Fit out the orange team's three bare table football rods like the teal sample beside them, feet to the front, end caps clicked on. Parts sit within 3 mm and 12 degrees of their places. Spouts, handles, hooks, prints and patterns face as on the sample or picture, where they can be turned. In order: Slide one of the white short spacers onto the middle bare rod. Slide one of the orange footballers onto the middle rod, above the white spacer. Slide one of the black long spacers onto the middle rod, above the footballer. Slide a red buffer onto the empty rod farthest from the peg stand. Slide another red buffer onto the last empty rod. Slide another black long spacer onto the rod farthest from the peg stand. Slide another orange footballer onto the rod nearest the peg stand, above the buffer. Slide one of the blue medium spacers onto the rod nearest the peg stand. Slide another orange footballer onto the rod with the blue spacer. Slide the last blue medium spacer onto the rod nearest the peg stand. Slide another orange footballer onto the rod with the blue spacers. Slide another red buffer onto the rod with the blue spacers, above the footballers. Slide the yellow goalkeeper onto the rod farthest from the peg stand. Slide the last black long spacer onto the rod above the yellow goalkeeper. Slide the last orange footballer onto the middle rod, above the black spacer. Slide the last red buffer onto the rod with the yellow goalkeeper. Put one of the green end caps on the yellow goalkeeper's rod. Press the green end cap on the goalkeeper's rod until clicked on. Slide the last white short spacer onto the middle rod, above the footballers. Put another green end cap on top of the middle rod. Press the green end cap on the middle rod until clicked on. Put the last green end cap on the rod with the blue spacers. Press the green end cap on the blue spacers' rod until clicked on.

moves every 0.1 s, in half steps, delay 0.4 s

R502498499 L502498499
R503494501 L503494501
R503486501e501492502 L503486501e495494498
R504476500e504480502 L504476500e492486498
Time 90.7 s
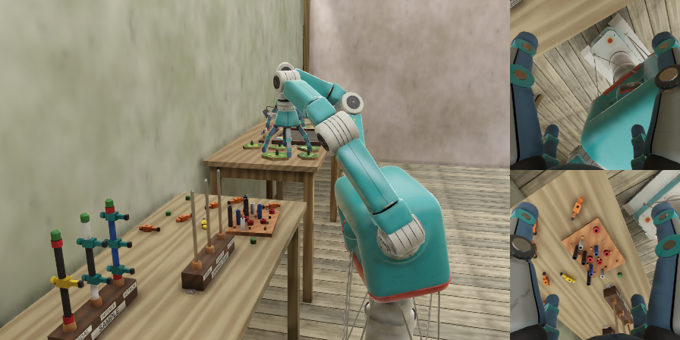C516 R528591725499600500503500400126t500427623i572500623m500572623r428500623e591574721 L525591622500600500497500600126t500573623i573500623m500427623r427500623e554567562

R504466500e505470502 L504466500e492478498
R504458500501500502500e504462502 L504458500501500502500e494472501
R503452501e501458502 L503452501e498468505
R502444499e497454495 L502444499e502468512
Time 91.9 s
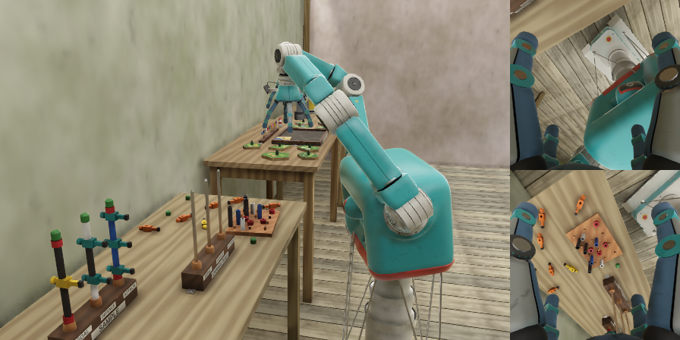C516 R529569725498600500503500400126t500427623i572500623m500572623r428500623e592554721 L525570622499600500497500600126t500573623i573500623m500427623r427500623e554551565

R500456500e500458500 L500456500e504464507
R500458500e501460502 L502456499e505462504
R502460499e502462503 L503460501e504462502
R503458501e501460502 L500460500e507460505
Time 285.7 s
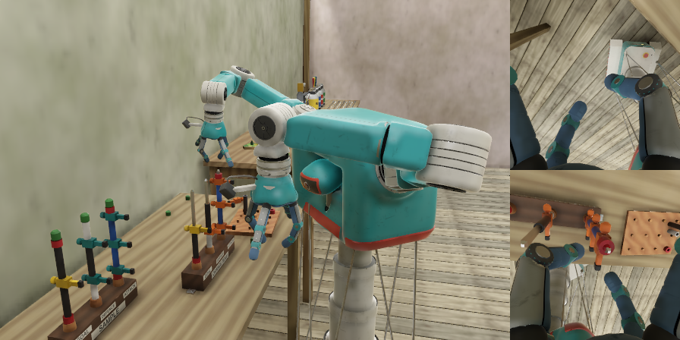C516 R466597625495598517583495556033t500477623i596500609m500523624r404500609e491544687 L508593453500600501408500538030t500522623i596500609m500478623r404500608e575549425

R523534595496536500500
R521546591496536500500e594522529
R521558584495536501500e586520520
R519566578496538502500e578512513
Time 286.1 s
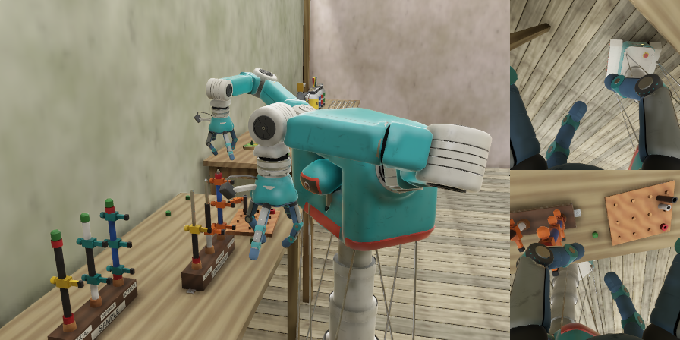C516 R471598647500599513595496531033t500477623i596500609m500523624r404500609e514548701 L508593453500600501408500538030t500522623i596500609m500478623r404500608e575549425

R520572577496538502500e566508506
R518572576496536502500
R518572576495534504500
R518572576495536504500
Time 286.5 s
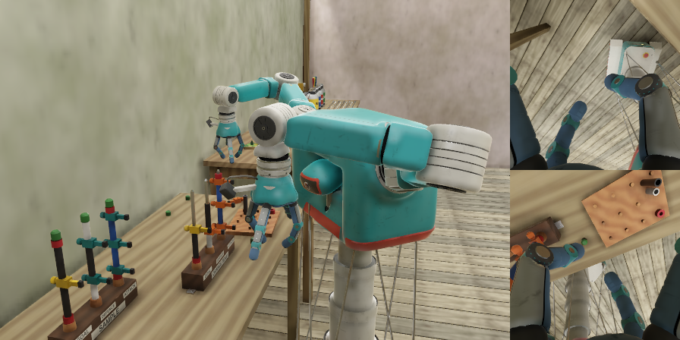C516 R476610666503600509600497504033t500477623i596500609m500523624r404500609e533552706 L508593453500600501408500538030t500522623i596500609m500478623r404500608e575549425

R519572574496536502500
R519572574496536502500e519506499
R520574577495536504500e505500499
R519572574497534505500e492490498
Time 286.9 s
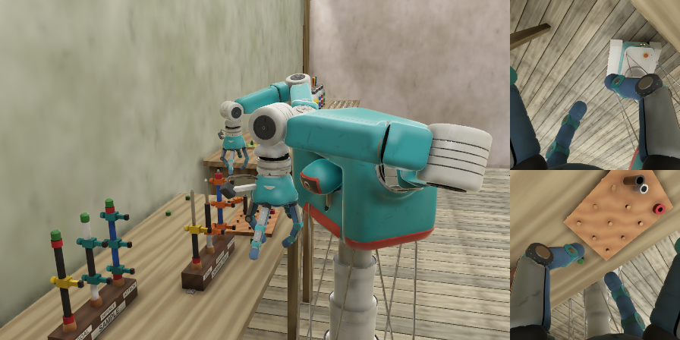C516 R480626682503600505597498477033t500477623i596500609m500523624r404500609e543552706 L508593453500600500408500539030t500522623i596500609m500478623r404500608e575549425

R518562561498528503500e476482498
R514546548498524503500e473488498
R507524527e484496500
hold
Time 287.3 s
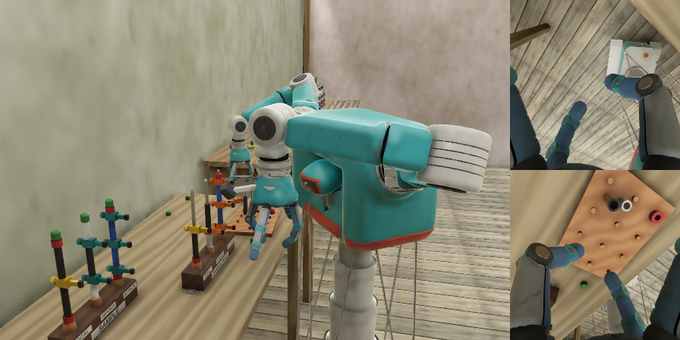C516 R484642699501600501588499452033t500477623i596500609m500523624r404500609e545552705 L508593453500600500408500538030t500522623i596500609m500478623r404500608e575549425

R500498500502500501500
hold
hold
R500526500m500499499
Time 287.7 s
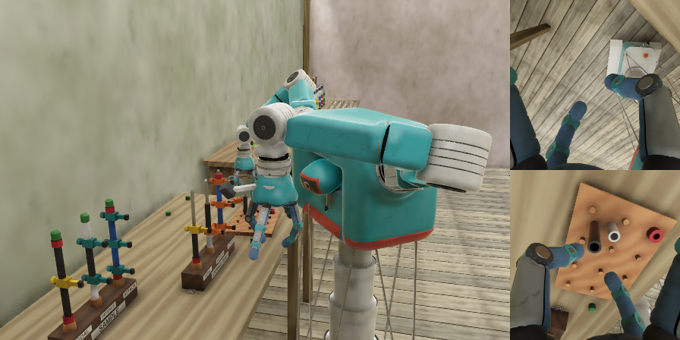C516 R486651707500600500580500441033t500477623i596500609m500523624r404500609e541550705 L508593453500600500408500538030t500522623i596500609m500478623r404500608e575549425

R498554499t500504499i499500501m500493498r501500501e442500501
R498554499t500502500i501500500m500498500r500500499e434498498
R500538500t500503499i499500501m500496499r501500500e451500497
R503518499t500499501i501500500m500502501r499500499e471502497
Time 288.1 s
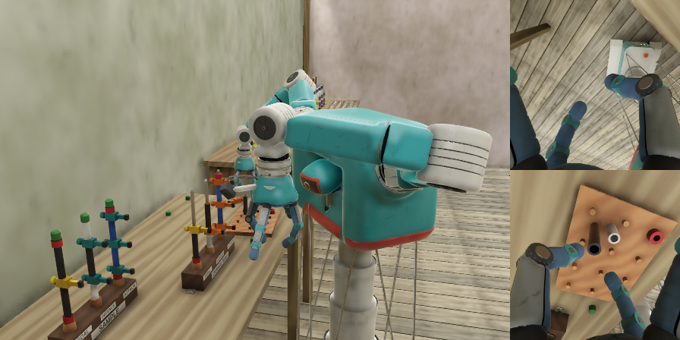C516 R486651707499600500580501440033t500477623i596500609m500523623r404500609e540550705 L508593453500600500408500538030t500522623i596500609m500478623r404500608e575549425

Rr498500498
Rt500499501r498500498
Rr497500497
Rt500505500m500496500r497500497
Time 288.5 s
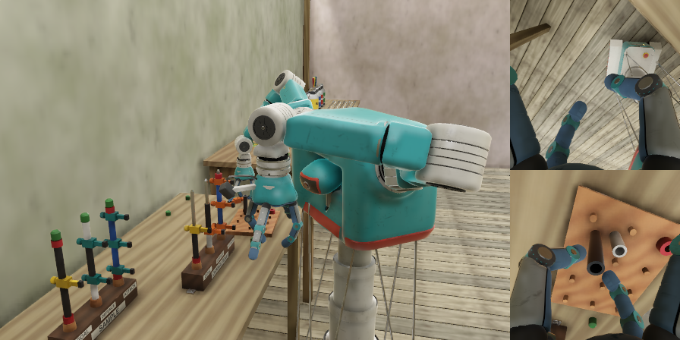C516 R486662707500600500580501441026t500480622i595500610m500519622r407500611e529550705 L508593453500600500408500538030t500522623i596500609m500478623r404500608e575549425

Rt500506500m500495500
Rt500506500m500494500
Rt500506500m500494500
Rt500506500m500494500
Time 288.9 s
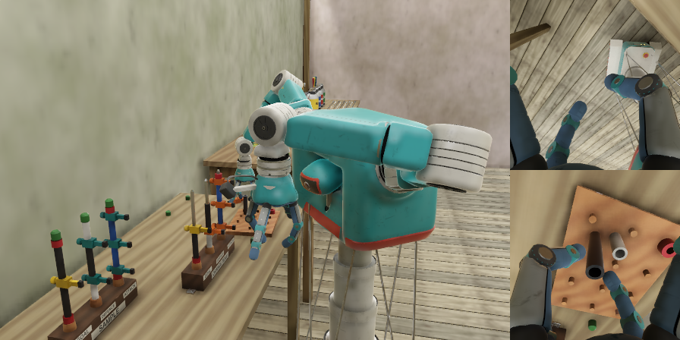C516 R486662707499600501580501441028t500479623i596500608m500521623r407500611e529550705 L508593453500600500408500538030t500522623i596500609m500478623r404500608e575549425

Rt500506500m500494500
Rt500503498m500495497r497500497
Rt500506496i497500503m500490494r499500499
Rt500509494i495500504m500485491r502500501
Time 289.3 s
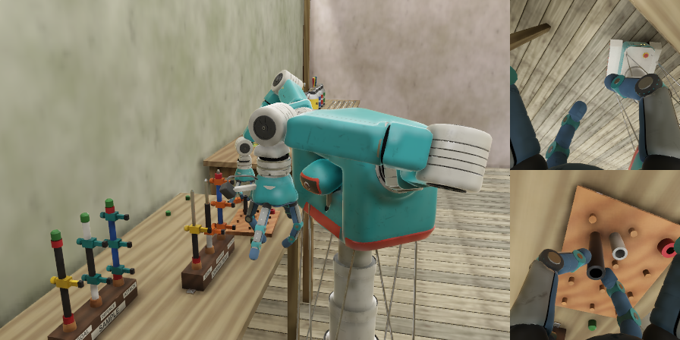C516 R486662707499600501580501441015t500487624i596500608m500515624r407500611e529550705 L508593453500600500408500538030t500522623i596500609m500478623r404500608e575549425

Ri495500504r504500503
R500494500i495500504m500487493r504500503
R501472498i495500504r503500502
R500446493500502500500i495500504
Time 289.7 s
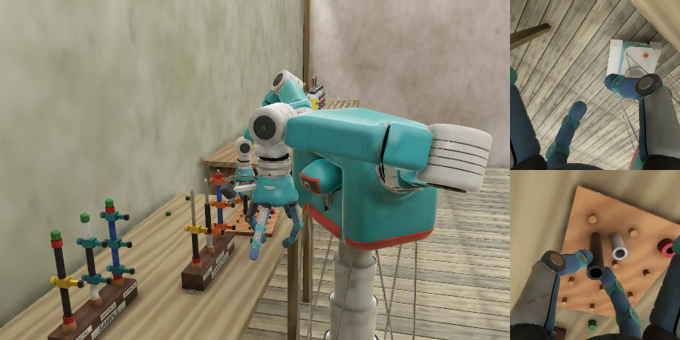C516 R486662707499600501580501441012t500487623i594500610m500513623r409500613e529550705 L508593453500600500408500538030t500522623i596500609m500478623r404500608e575549425

R496424475500508500500i494500504
R490414455500514500500i494500504r499500499
R484414440500518500500
R483418430498520499500i495500503e528494496
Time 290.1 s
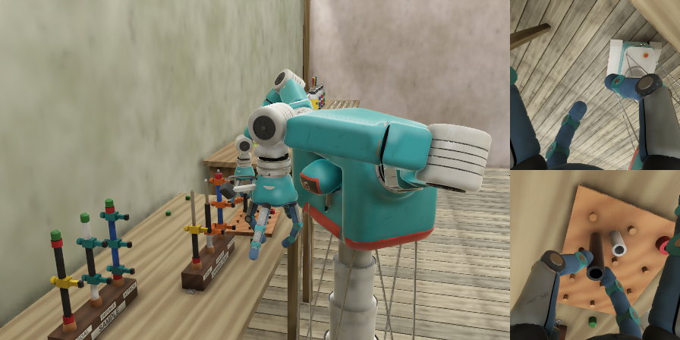C516 R486656706499600501580501440012t500488623i588500615m500513623r416500618e534548705 L508593453500600500408500538030t500522623i596500609m500478623r404500608e575549425

R483424425498522499500e514500499
R482428424500522500500e503500499
R482428424500522500500
R480426423498522499500
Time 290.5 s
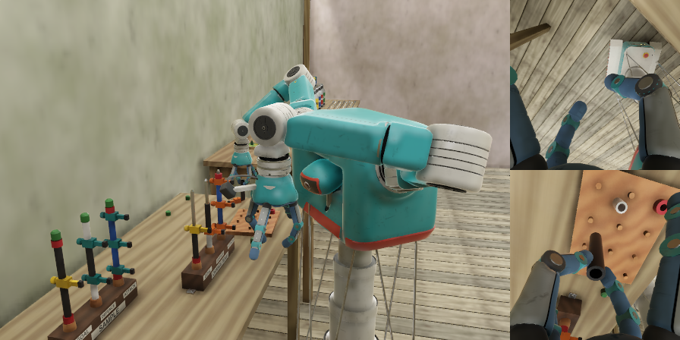C516 R483639694500600500572500431012t500488623i582500619m500513623r419500620e542545703 L508593453500600500408500538030t500522623i596500609m500478623r404500608e575549425

R480426423498522499500
R482428424500522500500
R482428424500524500500
R482426424498524499500
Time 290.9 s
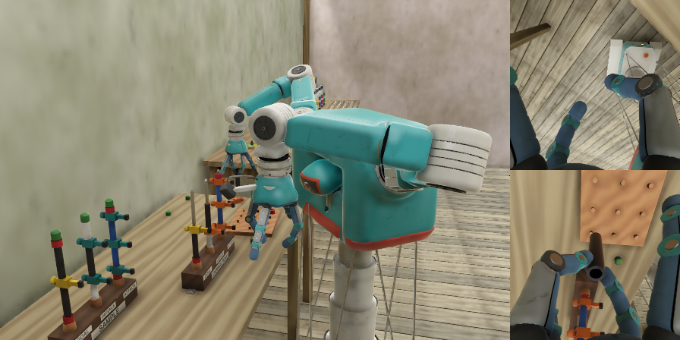C516 R479623678500600500560500420012t500488623i580500620m500513623r419500620e542545703 L508593453500600500408500538030t500522623i596500609m500478623r404500608e575549425

R480426423498522499500
R482428424500522500500
R482426424500524500500
R480426423499524502500
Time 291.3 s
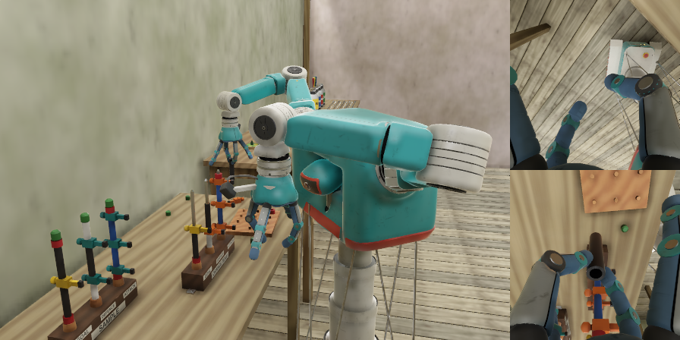C516 R474608661500600500545500411012t500488623i580500620m500513623r419500620e532546704 L508593453500600500408500538030t500522623i596500609m500478623r404500608e575549425

R481428422497522501500
R482432420498522499500
R480440414500524500500e400492446
R476452410500526500500
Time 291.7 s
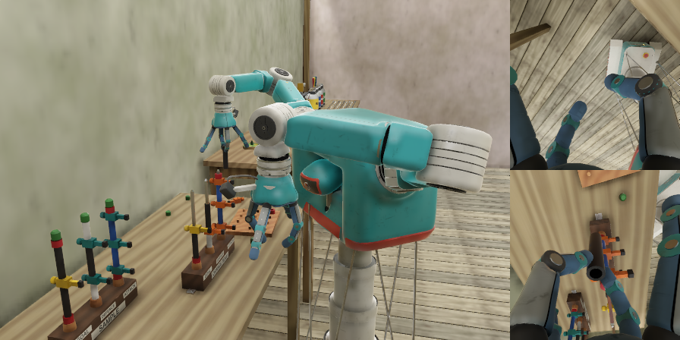C516 R470592645500600500530500405012t500488623i580500620m500513623r419500620e515547701 L508593453500600500408500538030t500522623i596500609m500478623r404500608e575549425

R476466403500526500500
R475482400500524500500
R476496398500524500500
R476506398499524502500
